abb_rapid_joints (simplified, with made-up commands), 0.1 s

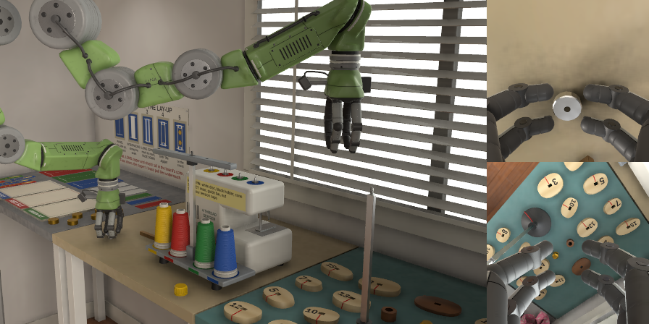R joints 45 33 58 27 105 165 11, 464 -587 391, 0 0 -100, 66 75 0, 30, tips 19 -23 147, 18 23 146, -18 23 146, -18 -23 146. L joints -1 -28 42 69 149 100 15, 379 191 5, 0 0 -100, 71 70 0, 27, tips 19 22 131, 18 -21 131, -18 -21 130, -18 21 130. Torso joints 845. Base. Camera -457 -1275 606, 67 71 -22, 73 -69 1
T_ROB_R: MoveAbsJ [45.5,33.0,58.4,27.0,104.9,164.8,10.6], v10, fine, tool0;
T_ROB_R: g_MoveTo 29.6;
T_ROB_R: Set_thumb [18.6,-22.8,146.5];
T_ROB_R: Set_index [18.4,22.8,146.5];
T_ROB_R: Set_middle [-18.4,22.6,146.4];
T_ROB_R: Set_ring [-18.4,-22.7,146.5];
T_ROB_L: MoveAbsJ [-1.1,-27.6,41.9,69.0,149.2,100.0,15.0], v10, fine, tool0;
T_ROB_L: g_MoveTo 27.0;
T_ROB_L: Set_thumb [18.7,21.6,130.8];
T_ROB_L: Set_index [18.4,-21.4,130.6];
T_ROB_L: Set_middle [-18.4,-21.4,130.4];
T_ROB_L: Set_ring [-18.4,21.5,130.2];
Set_torso [845.0];
Set_base [0.0,0.0,0.0];

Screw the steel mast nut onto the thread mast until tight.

T_ROB_R: g_MoveTo 29.7;
T_ROB_R: Set_index [18.4,23.2,146.2];
T_ROB_R: Set_middle [-18.4,22.5,146.4];
T_ROB_R: Set_ring [-18.4,-23.0,146.1];
T_ROB_L: MoveAbsJ [-1.0,-27.5,41.7,69.0,149.3,99.7,15.1], v10, fine, tool0;
T_ROB_L: g_MoveTo 23.1;
T_ROB_L: Set_thumb [18.7,17.6,130.8];
T_ROB_L: Set_index [18.4,-18.4,130.6];
T_ROB_L: Set_middle [-18.4,-18.4,130.4];
T_ROB_L: Set_ring [-18.4,19.5,130.2];
Set_base [-0.1,-0.1,0.0];
